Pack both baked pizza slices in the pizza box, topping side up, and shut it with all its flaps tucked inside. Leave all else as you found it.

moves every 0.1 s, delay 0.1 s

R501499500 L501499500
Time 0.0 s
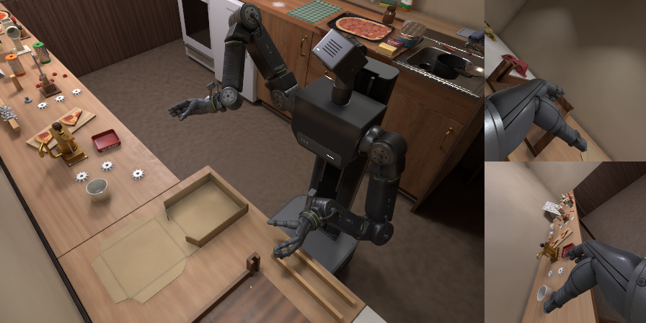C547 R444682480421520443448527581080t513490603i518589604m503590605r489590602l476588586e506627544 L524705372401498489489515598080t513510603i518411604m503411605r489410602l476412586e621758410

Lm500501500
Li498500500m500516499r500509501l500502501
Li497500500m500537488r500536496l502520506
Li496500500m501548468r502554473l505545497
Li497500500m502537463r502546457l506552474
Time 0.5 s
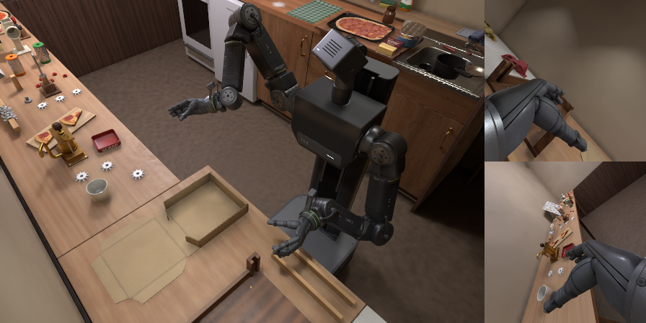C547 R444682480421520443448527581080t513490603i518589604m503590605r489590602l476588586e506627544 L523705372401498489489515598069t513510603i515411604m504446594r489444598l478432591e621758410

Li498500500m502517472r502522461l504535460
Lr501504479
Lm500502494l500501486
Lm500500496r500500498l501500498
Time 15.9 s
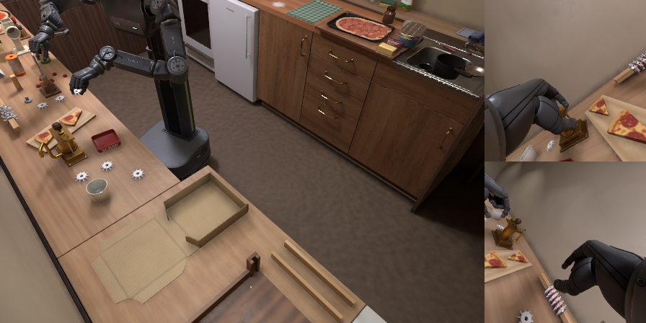C547 R276689591491582443487442419013t512521604i513558605m505537563r492534555l482533551e252674704 L326703544463583459555555563013t512479604i513442605m505463562r492466555l482467550e432693572

L453548511501495500500
L460544510500495500500e457522518
L473532507
hold
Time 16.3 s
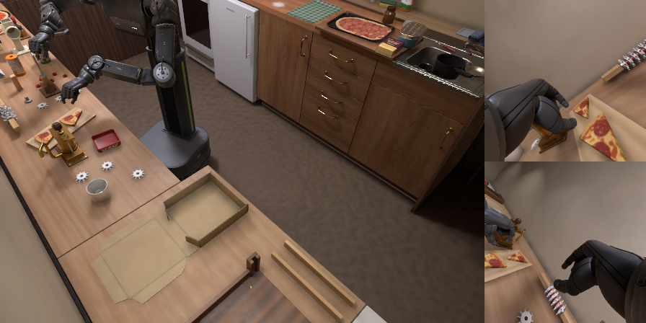C547 R276689591491582443487442419013t512521604i513558605m505537563r492534555l482533551e252674704 L310718547467584457551554566013t512479604i513442605m505463562r492466555l482467550e412704578

hold
hold
hold
hold
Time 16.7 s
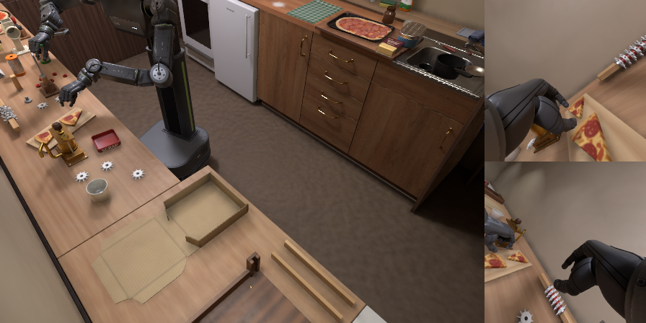C547 R276689591491582443487442419013t512521604i513558605m505537563r492534555l482533551e252674704 L308720548467584457551555567013t512479604i513442605m505463562r492466555l482467550e411705579

hold
hold
L502500500
L502500499
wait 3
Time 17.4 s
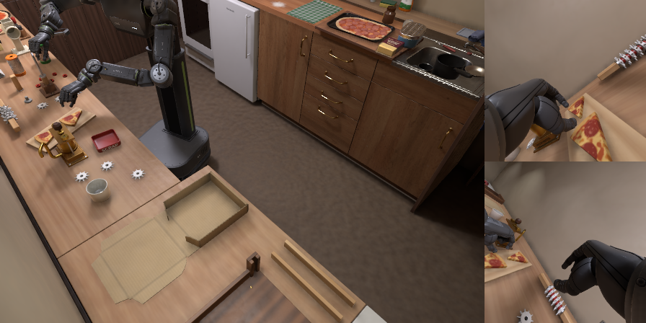C547 R276689591491582443487442419013t512521604i513558605m505537563r492534555l482533551e252674704 L309721547467584457551555567013t512479604i513442605m505463562r492466555l482467550e411705579

L501509497498500502500
L500519494496500503500
L499527492494500504500
L499528493494500504500
L499526495
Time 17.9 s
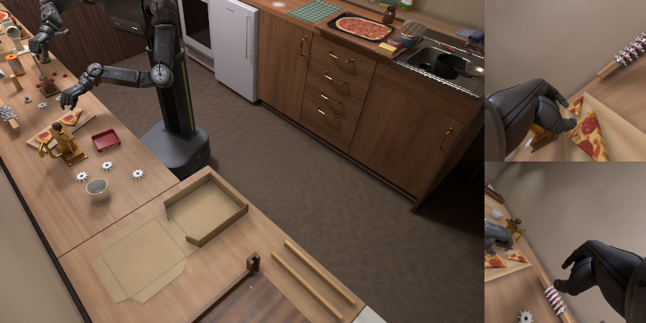C547 R276689591491582443487442419013t512521604i513558605m505537563r492534555l482533551e252674704 L308726545465581453549559564013t512479604i513442605m505463562r492466555l482467550e412708581

L500521498
L501514501
L504507506
L512502518500500501500e511503504
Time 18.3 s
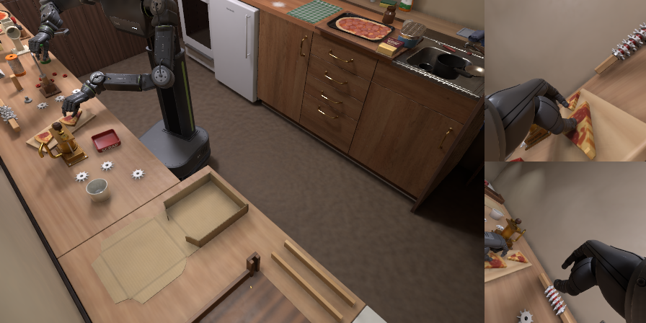C547 R276689591491582443487442419013t512521604i513558605m505537563r492534555l482533551e252674704 L308733544463579451548561563013t512479604i513442605m505463562r492466555l482467550e412710584

L519500531
L525500540
L526501543t500502500
L523505539
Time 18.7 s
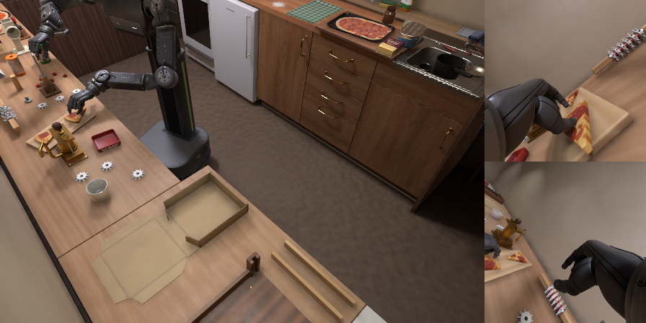C547 R276689591491582443487442419013t512521604i513558605m505537563r492534555l482533551e252674704 L313733553463579451548562563012t513478604i513442605m505463562r492466555l482467550e418712587

L520508534t500502501e517508513
L520509533e516507512
L521507535t500503501
L525504540
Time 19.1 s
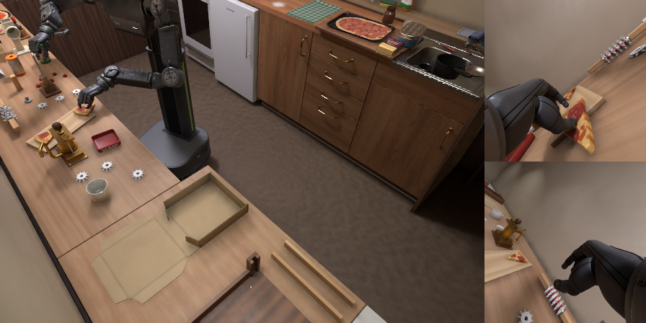C547 R276689591491582443487442419013t512521604i513558605m505537563r492534555l482533551e252674704 L319735565463579451548562563013t512479605i513442605m505463562r492466555l482467550e423715591

L526502542
L522501536e518510524
L515499525e513510522
L509494515e509509521
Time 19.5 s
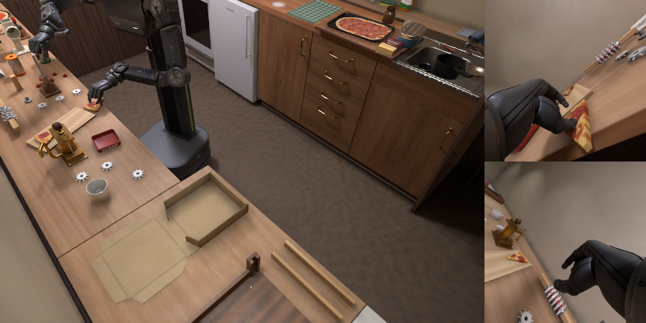C547 R276689592491582443487442419013t512521604i513558605m505537563r492534555l482533551e252674704 L326736577463579451548562563013t512479605i513442605m505463562r492466555l482467550e429718598

L506488509t501503500i500498500e506509519
L507484512e507509523
L511482517t500502500i500498500e509510527
L514482523t500502500i500497500e511510532
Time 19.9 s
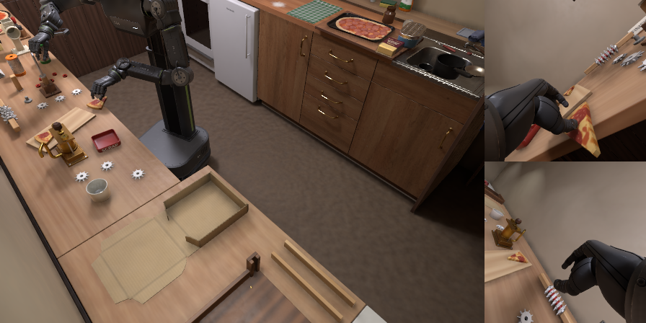C547 R276689591491582443487442419013t512521604i513558605m505537563r492534555l482533551e252674704 L328733581463579451548561563017t513482605i513441605m505463562r492466555l482467550e431720605

L516483525e512509535
L515485525t500503500i500496500e511508537
L514487522e510507535
L510491516e507504526
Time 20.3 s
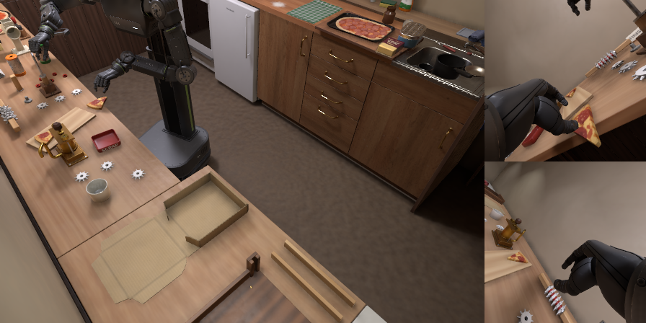C547 R276689592491582443487442419013t512521604i513558605m505537563r492534555l482533551e252674704 L332727588463579451548561563021t513484605i513437605m505463562r492466555l482467550e435723616

Le504502515
hold
hold
hold
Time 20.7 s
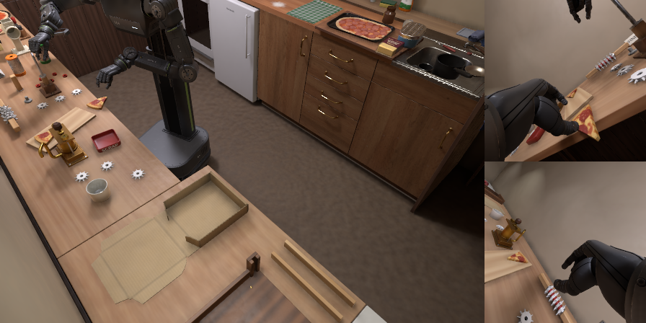C547 R276689591491582443487442419013t512521604i513558605m505537563r492534555l482533551e252674703 L334726591463579451548561563022t513485605i513436605m505463562r492466555l482467550e436724620

L500510503496500503500t500501500i500499500
L499522506491500507500t500502500i500498500
L498535509487500510500
L498541508486501511500t500502500i500498500
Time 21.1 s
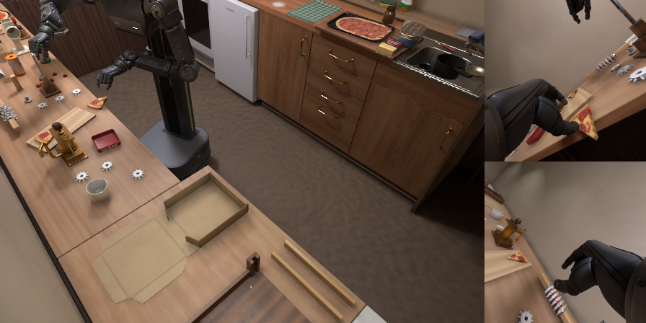C547 R276689591491582443487442419013t512521604i513558605m505537563r492534555l482533551e252674704 L334729592460575447545566560024t513486605i513435605m505463562r492466555l482467550e437724622

L497539502488501510500
L495532492490502507500
L492520483493501505500
L491509477t500498500i500502500
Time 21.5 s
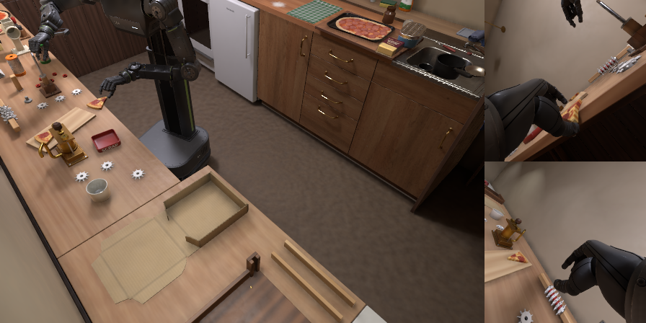C547 R276689592491582443487442419013t512521604i513558605m505537563r492534555l482533551e252674703 L332741591453563438538578550026t513487605i513434605m505463562r492466555l482467550e437724622

L494500482t500496499m500500499r500500499l501500499
L498494490t500497500m500500501r499500500l501500500
L501491497i500502500m500500501r499500500
L502489500t500498500i500502500m500500499r500500499l500500499e501499495
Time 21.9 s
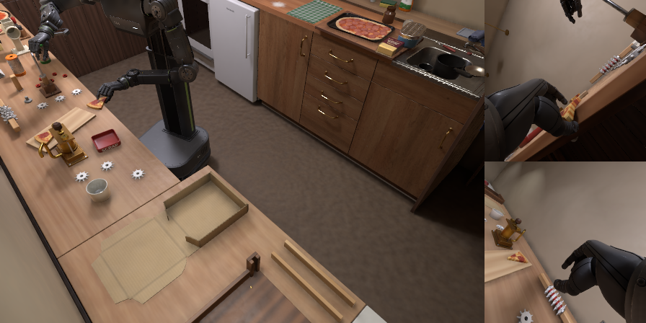C547 R276689591491582443487442419013t512521604i513558605m505537563r492534555l482533551e252674704 L330741586452560437537580548022t513484604i513435605m505463562r491466555l482467550e435724620

L502490501t500496500i500505500m500500499r501500500l500499500
L502490501t500497500i500502500l500500499
L502492501i500502500m500500499r500500499
L502492501t500497500i500503500m500500501r500500501l500500501
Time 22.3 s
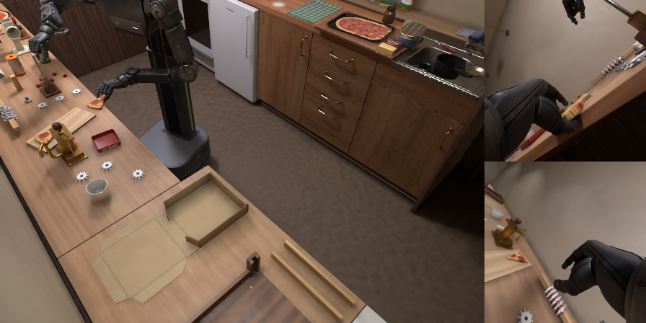C547 R276689591491582443487442419013t512521604i513558605m505537563r492534555l482533551e252674704 L330738586452561437537580548017t513482605i513439605m505463562r492466555l482467549e436724619

Lt500498500i500502500m500500501r499500500l501500500
Lr500500501l500500501
L501498500t500497500i500502500
L501499500t500497499m500500499r500500499l500500499
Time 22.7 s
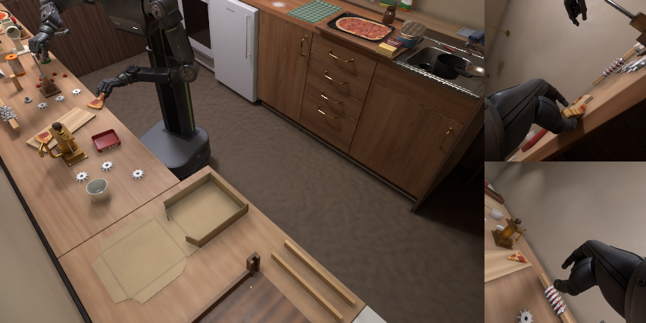C547 R276689592491582443487442419013t512521604i513558605m505537563r492534555l482533551e252674704 L330737586452561437537580548015t513480605i513441605m505464562r492466555l482467550e436724619

Lm500499500r500499500l501500500
Lt500501500m500500501r500499500
Lm500500501r500500501l500500501
Lt499499501i499503500
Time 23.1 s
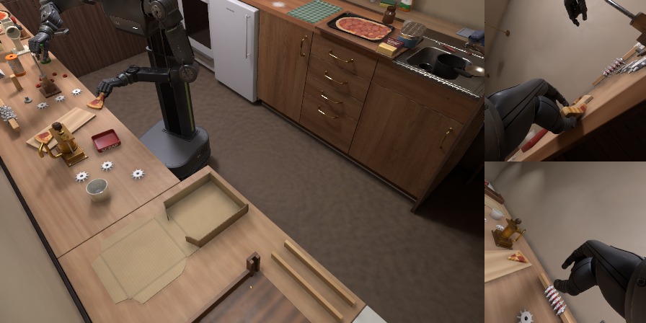C547 R276689591491582443487442419013t512521604i513558605m505537563r492534555l482533551e252674704 L330737586452561437537580548012t513478604i513442605m505463562r492466555l483467550e436724619

L502501501t500498500i500502500m500500499r500500499l500500499
L502502502i500503499m500500498
Lt500496500i500504500m499500500r499500500l501500500
L502502502t500497500i500502500m499500500r499500500l501500500
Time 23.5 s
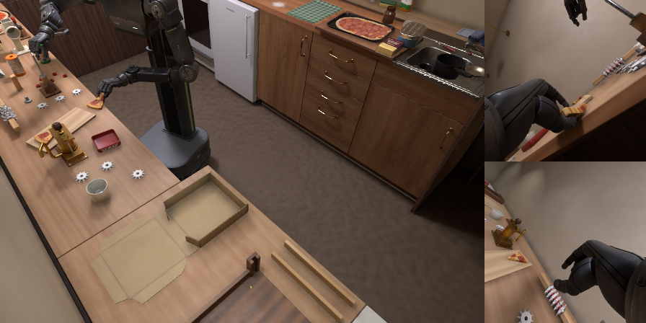C547 R276689591491582443487442419013t512521604i513558605m505537563r492534555l482533551e252674704 L330737586452561437537580548010t513477605i513445605m505463561r492466555l482467549e436724619

Lt500499500i500500501m500500501r500500501l500500501
L502501501t500498499i500502499
Lt500498499i500503499m501500500r500500499l500500499
Lr500500499l500500499
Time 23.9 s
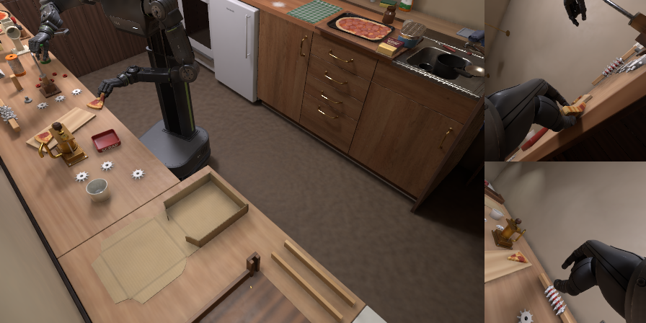C547 R276689591491582443487442419013t512521604i513558605m505537563r492534555l482533551e252674704 L330737587452561437537580548006t513474604i513447605m505464562r492466556l482467550e436723620

Lm500500499
Lt500497501i500502501m500500501r500500501l500500501
hold
Li500503501
Lt500497499i501503499m500500499
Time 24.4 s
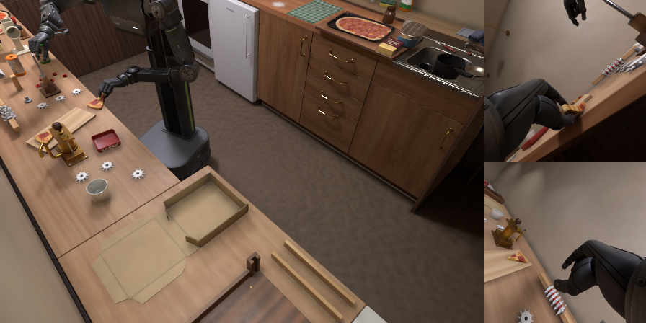C547 R276689591491582443487442419013t512521604i513558605m505537563r492534555l482533551e252674704 L331738587452561437537580548002t513471605i513450606m506464563r492466555l482467550e436723620

Lt500497499i501504499r500500499l500500499
Lt500497499m500500498r500500498
Ll501500498
hold
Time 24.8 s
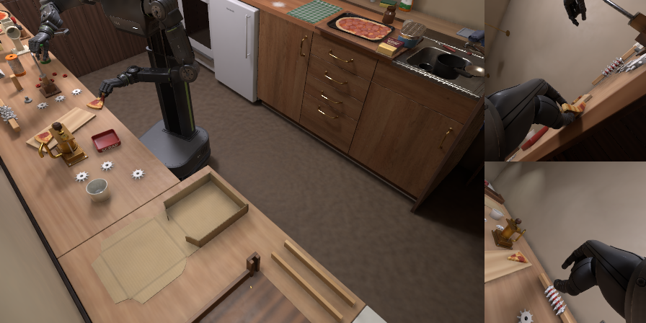C547 R276689591491582443487442419013t512521604i513558605m505537563r492534555l482533551e252674704 L331738587452561437537580548000t513469604i514453605m506464561r492466554l482467549e436723620

Lm500500499
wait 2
L500493498504500498500
L498486496508500494500
L496479492512501491500
L494474489514503488500
